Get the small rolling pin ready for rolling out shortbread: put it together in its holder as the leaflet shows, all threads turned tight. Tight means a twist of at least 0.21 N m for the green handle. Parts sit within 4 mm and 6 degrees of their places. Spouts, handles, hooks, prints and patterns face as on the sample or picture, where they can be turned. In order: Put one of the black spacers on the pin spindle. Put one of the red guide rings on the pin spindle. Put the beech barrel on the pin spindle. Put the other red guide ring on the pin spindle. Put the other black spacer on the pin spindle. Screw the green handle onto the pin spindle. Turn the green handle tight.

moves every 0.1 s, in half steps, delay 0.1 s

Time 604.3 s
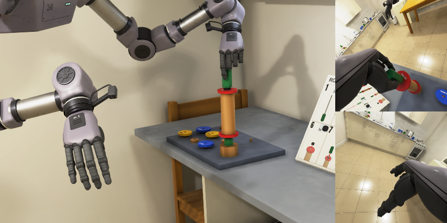C514 R459598526523597493507491401096t515488623i526605624m505606625r484606622l460602603e370572578 L542581699500600501509499600016t514476624i522435626m505455563r488458556l473461551e471556728

L499500504500406500500t500501500i500499500
L499500504498392498500t500503500i500497500
L498500502500386498500
L498500500500388498500
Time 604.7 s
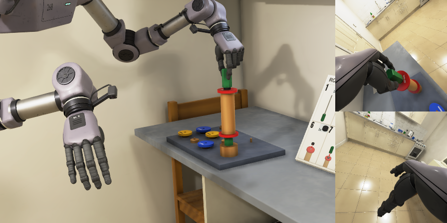C514 R459598526523597493507491401096t515488623i526605624m505606625r484606622l460602603e370572578 L541581700499600501432499573020t514479624i522432626m505455563r488458556l473461551e455559737

L498500500500386498500t501500500
L498500502500386498500t500499500i500498500m500501505r500502504l500501504
L498500500500384498500t500498500m500502507r500501505
L496500501502384500500m500502507r500501505l500500506
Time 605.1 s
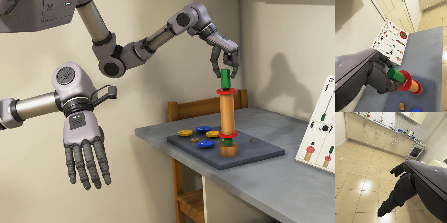C514 R459598526523597493507491401096t515488623i526605624m505606625r484606622l460602603e370572578 L541581700500600499400500500019t514478624i522431626m505457568r488459560l473462555e447572717

L496502499502384502500m500500506r500501506l500500504
L495502497502386502500t501499500
L495500497502386502500t501500500l500501502
L497500496502386502500m500500501
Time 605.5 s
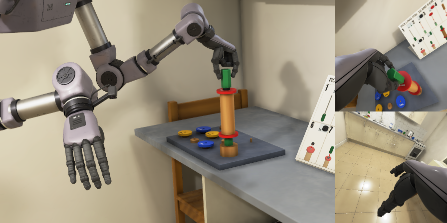C514 R459598526523597493507491401096t515488623i526605624m505606625r484606622l460602603e370572578 L540581700501600499432499426019t515477624i523430626m505456573r489460565l473462559e452574686

L499500494502394502500t500499500i500502500m500500501r500500501
L499500496502410502500t500495500i500505500m500500501
L497498496502434502500
L498498498502464502500t500496500i500505500
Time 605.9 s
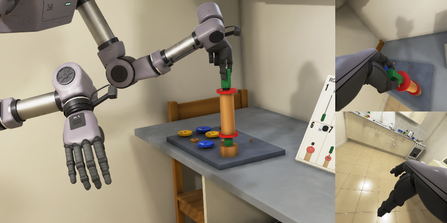C514 R459598526523597493507491401096t515488623i526605624m505606625r484606622l460602603e370572578 L540581699501600500484500401014t515474624i522434626m505456574r489460566l473463559e462569677

Lt500496499i499506498
L500502500500498502500t502484495i499516494m500500498r500500498l500499498
Lt503473491i498526489m500500497r500500497l500500497
Lt504470489i498527488m500500497
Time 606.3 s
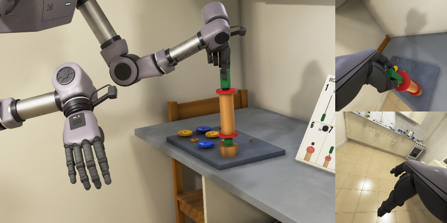C514 R459598526523597493507491401096t515488623i526605624m505606625r484606622l460602603e370572578 L540581699500600500486500401011t513473624i522437625m505456572r489460564l473462557e463569677

Lt505470489i498528488m500500497r500500497l500500498
Lm500500497r500500497l500500498
L500500500500504500500i498528487m500500497l500500498
L500500500500520500500m500500497r500500497l500500498
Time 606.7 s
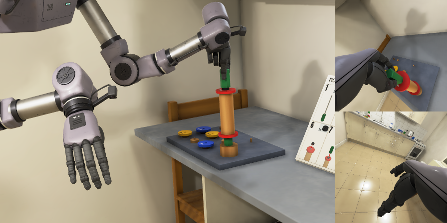C514 R459598526523597493507491401096t515488623i526605624m505606625r484606622l460602603e370572578 L540581699500600501485501401011t512472624i522437625m505456568r489460561l473462555e463569677

L500500500500542500500
L500500502498570500500t507472490i498526488m500500497r500499497l500499498
L501500504500594500500
L503500504500608500500t507473490i498525489m500500497r500499498l500499498
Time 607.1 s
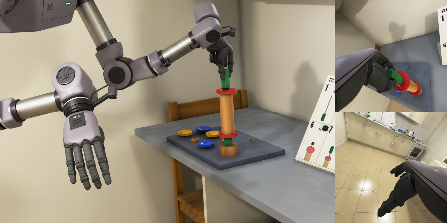C514 R459598526523597493507491401096t515488623i526605624m505606625r484606622l460602603e370572578 L540581700500600500434500425011t513473624i522437625m505456565r488459557l473462552e455573681

L502500502500612500500m500499498r500499499
L502500502500612500500r500499499l500499499
L502500502500608500500r500498499l500499499
L502500500498588500500l500499499
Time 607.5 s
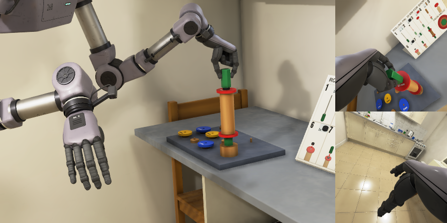C514 R459598526523597493507491401096t515488623i526605624m505606625r484606622l460602603e370572578 L541581700500600501401500485012t514473624i522437625m505455563r488458556l472461551e448575704

L502500500498570500500
L500500498498560500500
L500500500498558500500
L502500500498556500500
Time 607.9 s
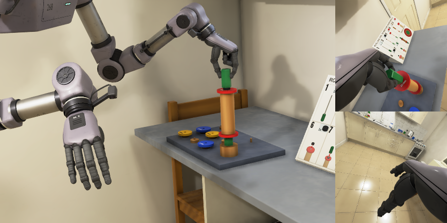C514 R459598526523597493507491401096t515488623i526605624m505606625r484606622l460602603e370572578 L541581700500600501405500532012t514473624i522437625m505455563r488457556l472460550e447569724

L502500502498556500500
L502500500498558500500
L502500502498556502500
L502500500498556502500
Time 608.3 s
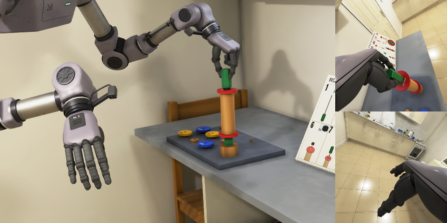C514 R459598526523597493507491401096t515488623i526605624m505606625r484606622l460602603e370572578 L541581699500600501426500567012t514473624i522437625m505455563r488457556l472460550e451561736

L502500500498556500500
L500500500500558500500
L502500500500556500500
L502500500500556502500
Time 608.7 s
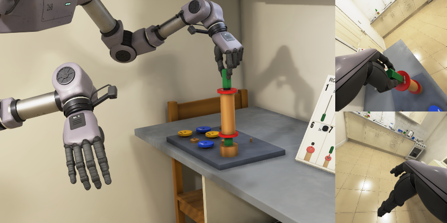C514 R459598526523597493507491401096t515488623i526605624m505606625r484606622l460602603e370572578 L542581699501600500463500593012t516473624i522437625m505455563r488457556l472460550e458557737

L500500500500556502500
L500500498500558500500
L500500498500558500500
L502500498500558502500
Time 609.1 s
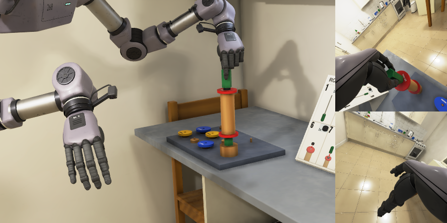C514 R459598526523597493507491401096t515488623i526605624m505606625r484606622l460602603e370572578 L541581699501600500499500600012t517473624i522436625m505455563r488457556l472460550e468556731

L502500498500554502500
L500500500500534500500t502471489i498526488
hold
hold
